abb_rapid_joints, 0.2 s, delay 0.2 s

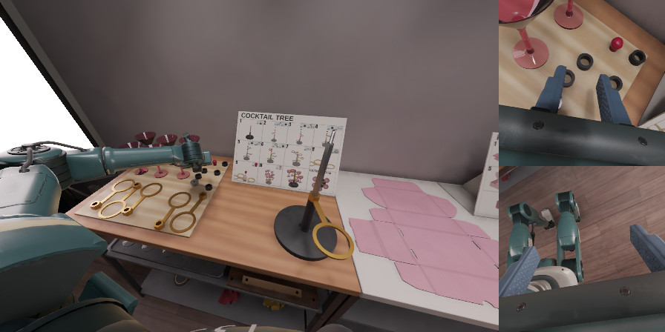R joints 145 72 -96 139 -43 106 -107, 216 -250 306, 0 0 -100, 0 -100 0, 110. L joints 83 71 -97 100 -144 66 86, 554 485 99, 58 47 -67, 64 -77 1, 38. Torso joints 330. Base. Head 25 34. Camera 109 38 496, 75 35 -56, 43 -90 0
T_ROB_R: MoveAbsJ [144.9,71.9,-96.5,138.8,-43.3,106.0,-107.2], vmax, fine, tool0;
T_ROB_R: g_MoveTo 110.0;
T_ROB_L: MoveAbsJ [83.2,70.6,-97.1,99.6,-143.8,65.7,86.2], vmax, fine, tool0;
T_ROB_L: g_MoveTo 38.0;
Set_torso [329.5];
Set_base [0.0,0.0,0.0];
Set_head [25.2,34.4];

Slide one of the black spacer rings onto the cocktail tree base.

T_ROB_L: MoveAbsJ [81.0,70.2,-97.5,96.1,-145.3,63.5,87.7], vmax, fine, tool0;
Set_base [-0.1,0.2,0.0];
